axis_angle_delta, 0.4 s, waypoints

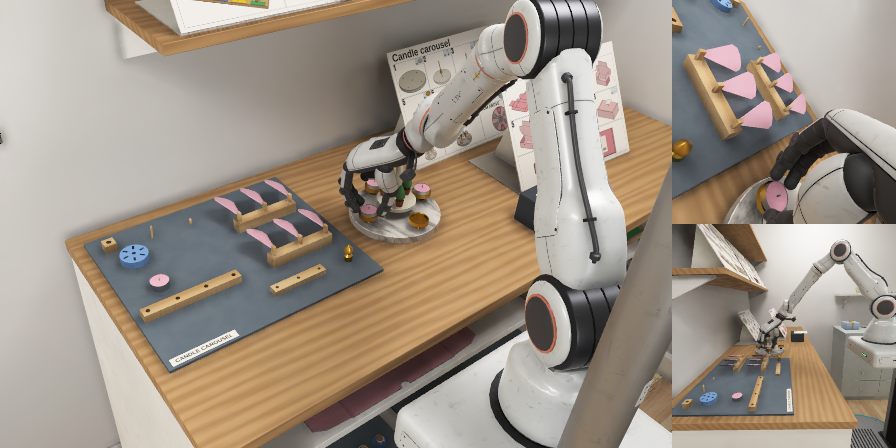R 673 -168 64, 8 -13 -99, 89 45 1, 35, tips 21 37 177, 34 93 178, 9 93 178, -15 61 80, -31 59 73. Base. Camera -215 617 898, 63 -49 -60, -59 -80 4

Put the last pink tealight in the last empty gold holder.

position: 0.4 0.4 4.0; rotation: 0.04 -0.03 -1.00 0.8; gripper: 4.6; thumb: 0.0 -0.5 0.0; index: 0.0 0.7 0.0; middle: 0.0 0.7 0.0; ring: 0.0 -0.3 0.7; little: 0.0 -0.3 0.7
base: 0.0 0.0 0.0
